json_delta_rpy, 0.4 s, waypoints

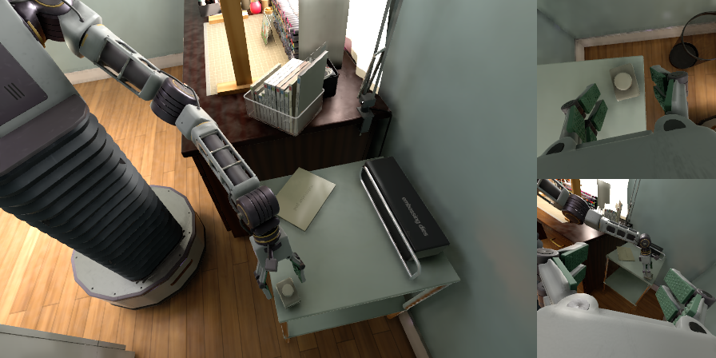R 467 -193 406, 28 91 -31, 95 -31 -4, 112. L 791 116 67, 40 -26 -88, -53 -85 0, 81. Camera 915 -31 756, -39 46 -80, 83 56 -8

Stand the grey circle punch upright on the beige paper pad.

{"right": {"position": {"x": -0.2, "y": 0.0, "z": 0.1}, "rotation": {"roll": 0.0, "pitch": -0.1, "yaw": 0.0}}, "left": {"position": {"x": 16.3, "y": -10.2, "z": -34.8}, "rotation": {"roll": 0.1, "pitch": -0.1, "yaw": -0.4}}}
